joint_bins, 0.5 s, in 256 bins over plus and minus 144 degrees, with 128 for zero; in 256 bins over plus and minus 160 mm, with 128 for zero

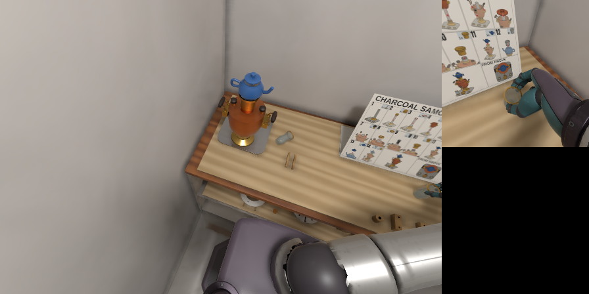R joints 59 74 4 58 64 29 -56, 542 -510 89, 34 33 -88, 69 -72 0, 37, tips 15 19 125, 24 72 126, 6 70 125, -10 40 64, -21 39 58. Torso joints 747. Base. Camera 6 174 857, 48 18 -86, 35 -94 0

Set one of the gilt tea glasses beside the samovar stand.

128 126 127 129 127 129 130 58 128 128 129 128 126 128 128 126 128 128 128 124 128 129 125 128 128 128 128
